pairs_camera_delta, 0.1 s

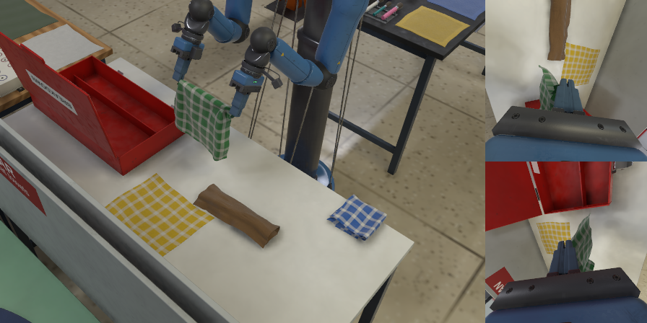R -205 -272 1637, -36 86 37, 57 -11 82, 2. L -21 -149 1522, -35 86 37, -57 11 -81, 2. Base. Camera 1305, 3 -69 -72

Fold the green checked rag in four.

R: position x=+0 y=+0 z=+0 rotation rx=+0.0 ry=+0.0 rz=+0.1 grip=-2 | L: position x=+0 y=+0 z=+0 grip=-2 | base forward=+0 left=+0 turn_left=+0.0
